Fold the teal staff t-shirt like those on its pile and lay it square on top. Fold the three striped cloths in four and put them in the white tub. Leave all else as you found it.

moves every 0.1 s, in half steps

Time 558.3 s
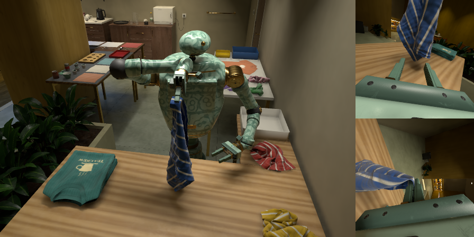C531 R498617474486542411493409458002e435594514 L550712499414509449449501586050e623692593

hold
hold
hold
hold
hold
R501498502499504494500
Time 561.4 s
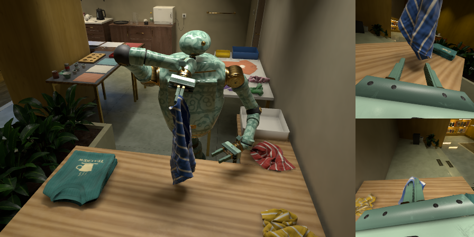C531 R498617474478542412403481515002e439580521 L550712499414509449449501586050e623692593

R500500500497510481500
R500498500497508486500
R500498500498504492500
R501498502498502496500
hold
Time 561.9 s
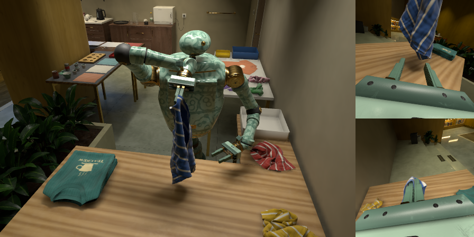C531 R499617474478543412403492521002e440579522 L549712499414509449449501586050e623692593

hold
R498500501
hold
hold
hold
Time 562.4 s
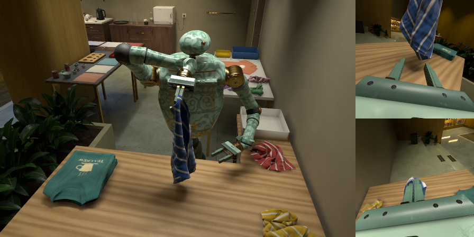C531 R498617474478542412403492521002e440579522 L549712499414509449449501586050e623692593

hold
hold
hold
hold
hold
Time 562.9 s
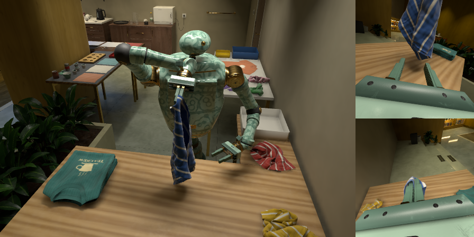C531 R498617474478542412403492521002e440579522 L549712499414509449449501586050e623692593

hold
hold
hold
hold
hold
hold
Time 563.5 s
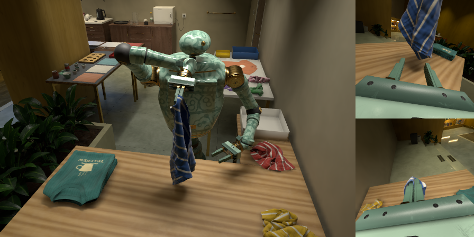C531 R498617474478542412403492521002e440579522 L549712499414509449449501586050e623692593

R517508498503494510500 L504498495502504490497
R535516493506488520500e531518477 L508498489505508479500
R540520490509484525500 L510500485505508475500
R534520491509484525500 L510500485505508475500e557458445
R527518495508484523500 L507498487505508475500e553454442
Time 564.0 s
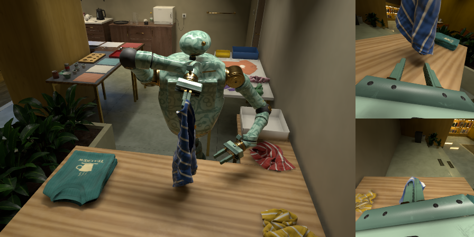C531 R507621472480544413404473509002e446583518 L551712496415527456456507589047e634685583

R522516495508484523500 L505498488504508473497
R518518495508484523500 L505500488504508473500
R513516495508486523500 L502500487503510476500
R508516498508484523500 L499498489502512478500
R504516500508484523500 L497498490502516478500
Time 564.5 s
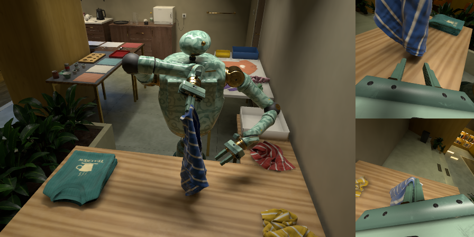C531 R510626471483547413412453492002e449588514 L552712492419547464467513593044e641677569

R498516501508484523500 L496498488502516478500
R494514501510484524500 L496498488501516477497
R486514503510484524500e479524491 L494498489501516477500
R480512506510484522500 L494498489502516478500
R476512506510484522500 L493498488502516478500
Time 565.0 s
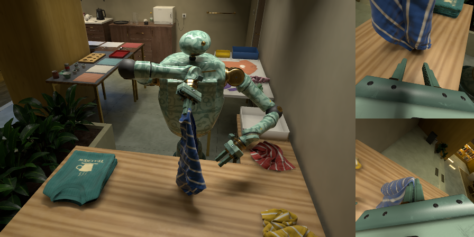C531 R507630471485551415427437475002e445593512 L551712489426563477484517597041e640675557

R471512504510484522500 L492498489502516478500
R469514505511484521500 L492500489502516478500
R465514507511484521500 L492500489502518478500
R465516507510484522500 L490500490500518479500
R465516507510486522500 L490502490497518481500
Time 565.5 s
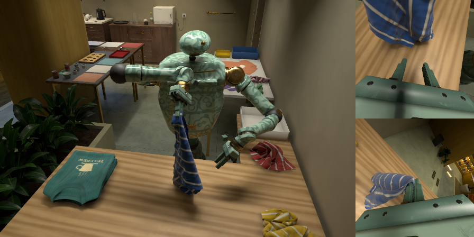C531 R499634473487557419446427458002e435598512 L548712486437577489504517598041e635674545

R464518505513484520500 L489502488495518482500
R463520506517484518500e457536505 L487502489495520482500
R455522506517484518500e455538508 L484500488495520482500
R453524505517482518500 L483500489495520482500
R451526506516482517500 L481502490495520482500
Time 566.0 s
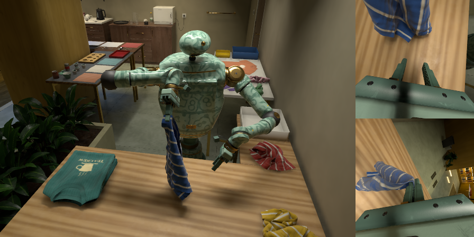C531 R487641474489566426467427440002e423607514 L544713483450586495525520595041e627673534

R446528506516484517500 L480502488495520482497
R445528507517484518500 L478502489495520482500
R445530507517484518500 L476502490495520482500
R445532507517486511500 L476502488495520482500
R442536506519492506500 L473500487495520482500
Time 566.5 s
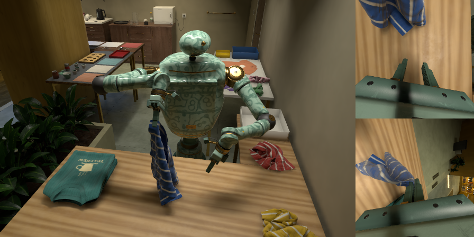C531 R472649476490576436486435426002e409616522 L538714479464593500546518587038e617670523

R440540507519496501500 L471500488495518482500
R438544508520498499500 L471502488495518482500
R437546509520500499500 L471502488493520483500
R436548507521500498500 L469500489493520483500
R434550508521500498500 L467502488495520482500
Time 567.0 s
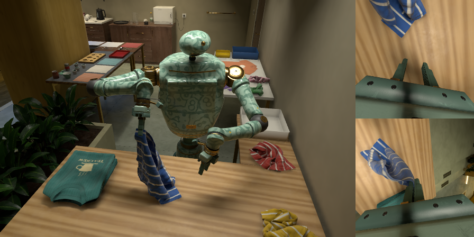C531 R455662478492587451486450414002e397625534 L530714476480598500563513576038e604667515

R438548508519500497500 L469502489495518482500
R460530506511500499500 L481500494496512488500
hold
hold
hold
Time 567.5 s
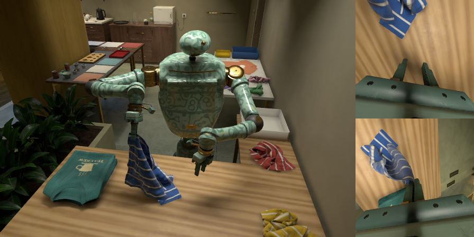C531 R449667479493590457486456411002e392629541 L527714475487599500570510571038e597665511

hold
hold
hold
R501500502
hold
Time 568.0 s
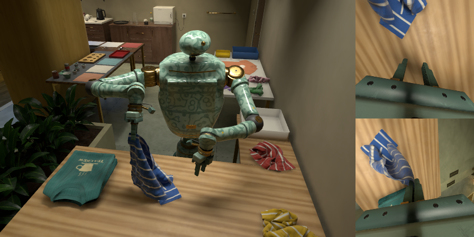C531 R449667479493590457485456411002e392629541 L526714475486599500569510571038e597665511

R498500501
hold
hold
hold
hold
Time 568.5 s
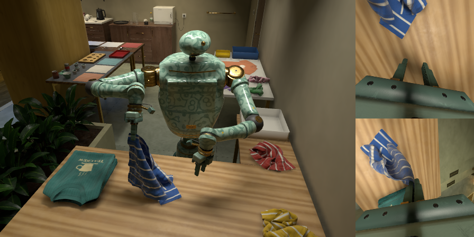C531 R448667479493590457485456411002e392629541 L526715475486599500569510571038e597665511

hold
hold
hold
hold
hold
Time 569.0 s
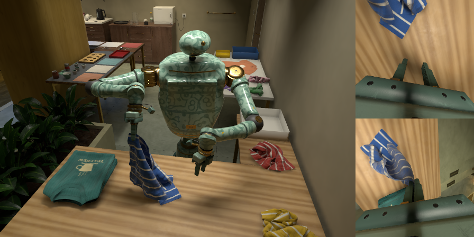C531 R448667479493590457485456411002e392629541 L526714475486599500569510571038e597665511

hold
hold
hold
hold
hold
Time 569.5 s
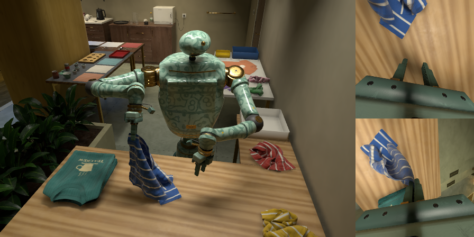C531 R448667479493590457485456411002e392629541 L526714475486599500569510571038e597665511

hold
hold
hold
hold
hold
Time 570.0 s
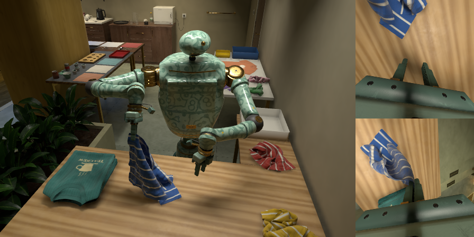C531 R448667479493590457485456411002e392629541 L526714475486599500569510571038e597665511

hold
hold
hold
hold
hold
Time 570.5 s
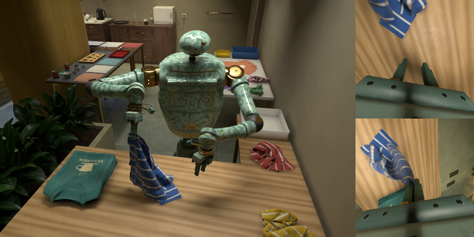C531 R448667479493590457485456411002e392629541 L526714475486599500569510571038e597665511

hold
hold
hold
hold
hold
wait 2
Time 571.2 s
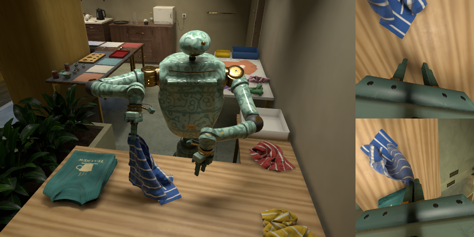C531 R448667479493590457485456411002e392629541 L526714475486599500569510571038e597665511

hold
hold
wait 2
R503498501
R506498499 L505500502500498500500 B501500497
R512498498500498500500 L512500505500496500500 B502500493
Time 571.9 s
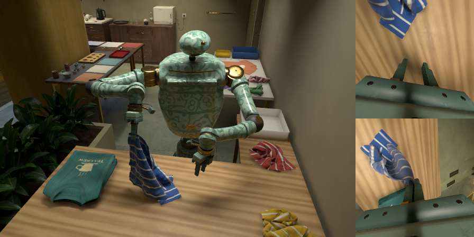C531 R449667478492590457485456411002e392629540 L527715475486599499569510572038e597665511

R518500495502494499500 L518500508500496500500 B503500489
R524500494502494499500 L524500510500494500500 B503499485
R528498494500492500500 L529498512500492500500 B504499482
R530498493500492500500 L532498513500492500500 B505500480
R534500491499492498500 L534500513500492500500 B505500479
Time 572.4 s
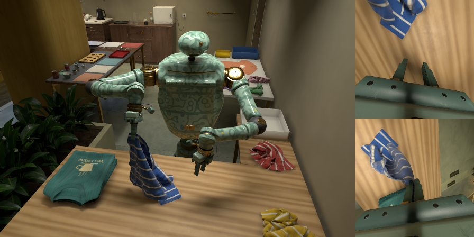C531 R448667479493590457485457411002e392629541 L526714475486599499569510572038e599665507

R536500490500492500500 L535500511500492500500 B505499479
R530498493500492500500 L532500513500494500500 B505499481
R526498493500494500500 L527498513500494500500 B505500483
R524498494500494500500 L524498510502494499500 B504500485
R519498497 L519500506502496499500 B503500488
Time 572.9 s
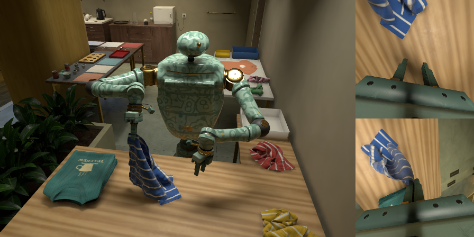C531 R448667479493590457485457411002e392629541 L526714475486599500570510571038e601665501

R511500499500498500500 L512500505500498500500 B502500493
Le503508505
hold
hold
hold
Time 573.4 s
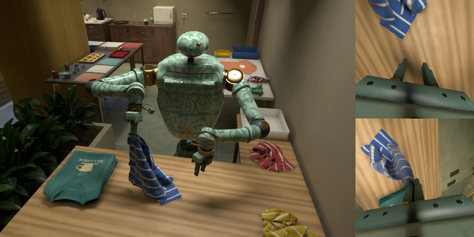C531 R448667479493590457485457411002e393629541 L526715475486599499570510571038e601666500

hold
hold
hold
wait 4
L496510497502486499500
L494520494504470498500
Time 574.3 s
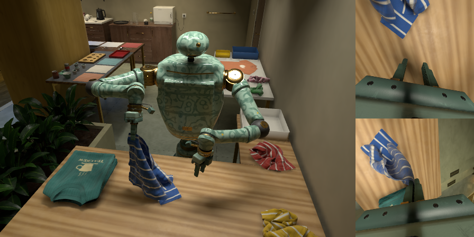C531 R448667479492590457485457411002e393629541 L526716474487599499565509576038e601666500

L492522493505464497500
L491522491505464497500
L489522492504464498500
L490520494504464498500
L488518495504466498500
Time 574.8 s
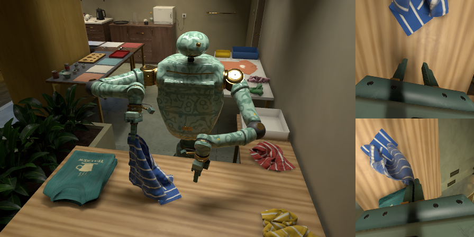C531 R448667479493590457485457411002e393629541 L523722472489599500536504593038e596668500

L487520493504466498497
L488520495504464498500
L486518496504464498500
L486518496501466497500
L486518496501466497500
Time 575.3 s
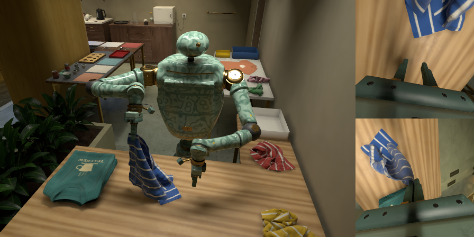C531 R448667479492590457485457411002e393629541 L519727470492600499503501600035e591670500

L485516497504464498500
L485516497504466498500
L485516497502466499500
L483516498502466499500
L481514499503464496500
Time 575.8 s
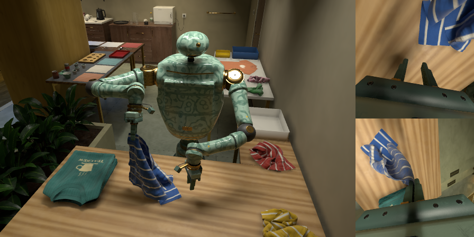C531 R448667479492590457485457411002e393629541 L515732469493600500471498596035e585671500

L481514499501464497500
L481514499501464497500
L482514500502466499497
L479512500502466499500
L479512500501464497500
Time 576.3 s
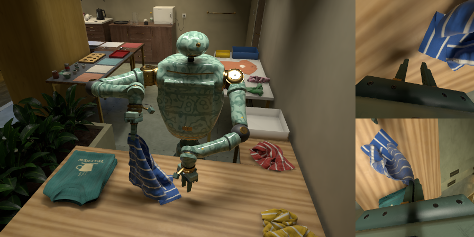C531 R448667479492590457485457411002e393629541 L509736469496600500441497580032e578673500

L478510501501464497500
L479510502501466497500
L479510502501466497500
L479510502499466498500
L477510503499464498500
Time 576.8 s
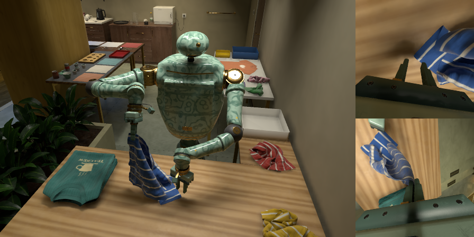C531 R448667479493590457485457411002e393629541 L503739469498600500418499557032e569673501

L475510504501464497500
L474508502501464497500
L476510502499468498500
L486524503500480500500
L495540503
